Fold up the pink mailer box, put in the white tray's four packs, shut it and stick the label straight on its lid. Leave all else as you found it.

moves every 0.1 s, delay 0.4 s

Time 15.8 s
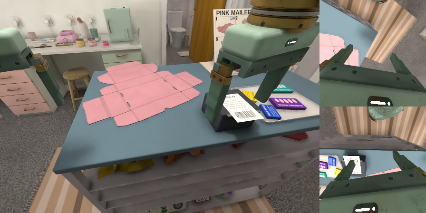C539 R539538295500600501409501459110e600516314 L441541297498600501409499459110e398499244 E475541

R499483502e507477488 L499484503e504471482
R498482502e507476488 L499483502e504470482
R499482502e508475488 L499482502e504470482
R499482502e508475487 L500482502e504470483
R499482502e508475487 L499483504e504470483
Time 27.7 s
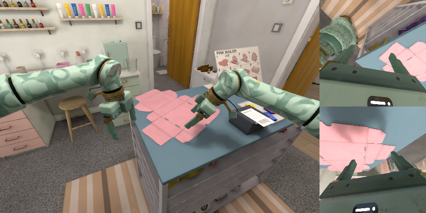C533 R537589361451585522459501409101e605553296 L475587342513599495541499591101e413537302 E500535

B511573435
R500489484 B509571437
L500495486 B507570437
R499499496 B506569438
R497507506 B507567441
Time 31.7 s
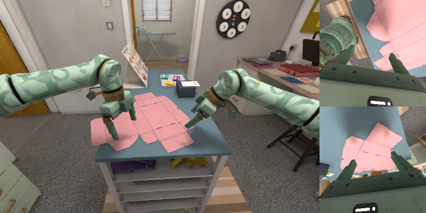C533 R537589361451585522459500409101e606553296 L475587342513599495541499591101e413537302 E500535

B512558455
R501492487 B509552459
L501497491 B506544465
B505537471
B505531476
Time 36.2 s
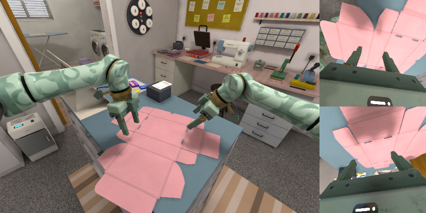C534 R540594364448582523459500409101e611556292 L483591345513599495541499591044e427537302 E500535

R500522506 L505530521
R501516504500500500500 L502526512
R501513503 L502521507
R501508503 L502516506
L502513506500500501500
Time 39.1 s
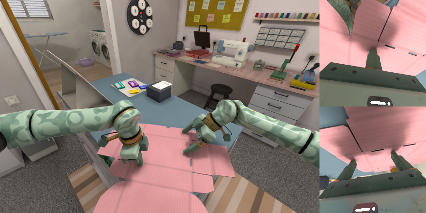C534 R533610344437578504493500400101e615566286 L491611317513599501506498600000e418553298 E500535

R500510500
hold
hold
R500511500500499499500 L502507499499499500500
R500512499500498499500 L503508497499498500500
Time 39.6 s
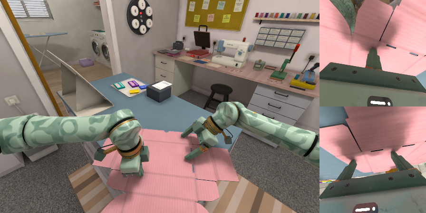C534 R532610340438578501499500400101e616566286 L492611311514599501502499600000e418553298 E500535

R500512498500496499500 L505508493498496500500
R499512497500495499500 L507508490498495500500
R499512497500494499500 L508508489499494500500
R499512497500493499500 L508508489499494499500
R499512498500494499500 L507508491499495499500
R499512498500496499500 L506508493498497500500
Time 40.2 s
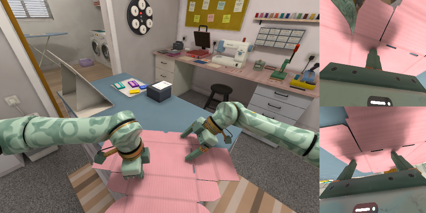C534 R532610339438578498503500400101e616566286 L493611308513599501496499600000e418554298 E500535

L505508496498498500500
hold
L503508500
R500512501500500499500
hold
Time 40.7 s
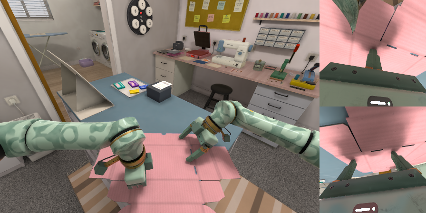C534 R531610338438578493511500401101e614565287 L494611304513599502488499599000e420555299 E500535

L503506501
L502496500499501498500
L499486497500501496500
R501512501 L484485489501501488500
L470491479501503479500
L461497473501504473500
L460499471501504472500
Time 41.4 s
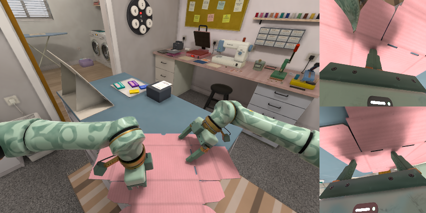C534 R531610338438578493512500401101e614565287 L494608302515599502489500599000e418554298 E500535

L461499470501504473500
L463499470502504473500
L469501475502503474500
L473504480501502476500
L478510485501501476500
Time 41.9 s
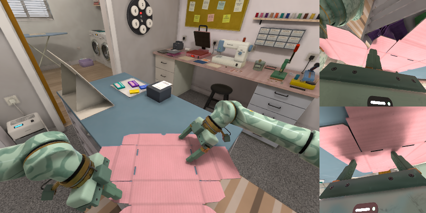C534 R531610338438578493512500401101e614565287 L475605288558582501496502600000e381559261 E500535

L489522491501501473500
L500532497501500472500
L506530501501500477500
L510522503501500484500
L520512503501500492500
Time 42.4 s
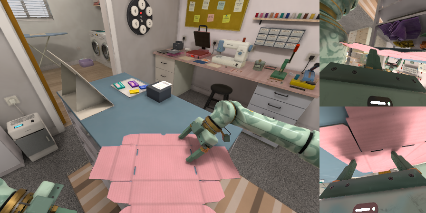C534 R531610338438578493512500401101e614566288 L461609277589545499501501600000e372547234 E500535

L530506502500500498500
L541502502e504510510
L548500502
L547494503
L542485502
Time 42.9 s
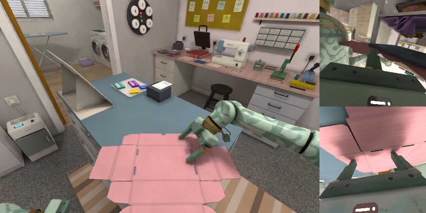C534 R531610338438578493512500401101e614565287 L468618277598521500500500600000e375560242 E500535

L530471505
L516459510500500500500
L508455517500500499500
L505456525
L504460532499500499500
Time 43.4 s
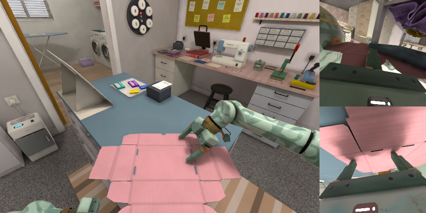C534 R531609338438578493512500401101e614565287 L489611276598521500500500600000e379566253 E500535

L503465538
L502472543
L501478549
L501487554e502494506
L502496555e504499508
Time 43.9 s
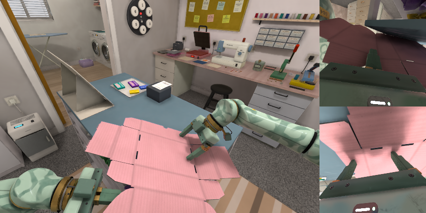C534 R531607339437577496510502400101e615565287 L490590288598522499501500600000e379557259 E500535

L502503550e504502507
L502507541
L502509534
R497525494494496498497 L504511528
L504508518
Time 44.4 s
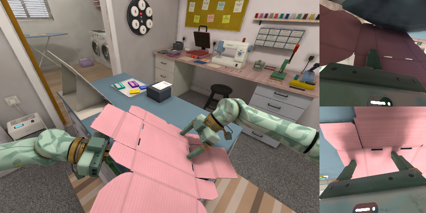C534 R532606340437578498509505401102e616565287 L490585312598522499501500600000e386555271 E500535

hold
hold
hold
hold
hold
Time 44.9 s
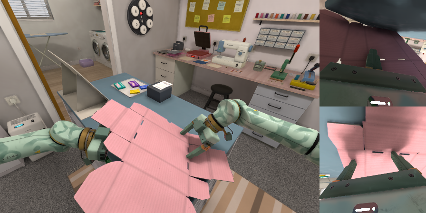C534 R532607341437578501508508401100e617565286 L489587321598521501499498600000e389558275 E500535

L507498492
L507494479
L506491468
L503492462
L502497461
L501502461
L493509463
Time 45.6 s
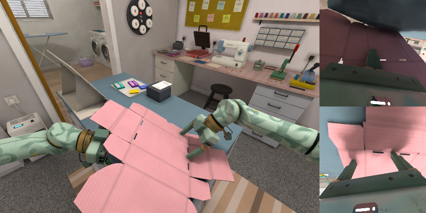C534 R532607340437578500511508401099e616565286 L490585315598521501500499600000e386556271 E500535

R498521494491500497500 L483512467499501501500
R499509497493504497500 L471510475499501507500
R500496500496505495500 L461506485499501514500
R497489497504491489500 L454501497499501521500
R493487492512474482500 L452497510499502527500
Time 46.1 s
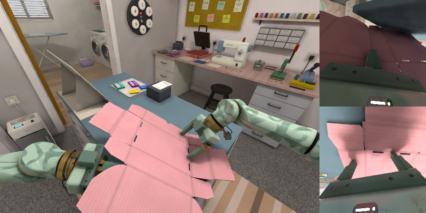C534 R532607339437578498511507401099e616565287 L487586294598522500500500600000e378554256 E500535

R492491489517465479500 L463495530499501530500
R492495489517462479500 L479494548498500529500
R491499490515460481500 L490493558498500527500e511490540
R488502489512459483500 L492493559499500526500
R486504488508457485500 L495495559500500525500
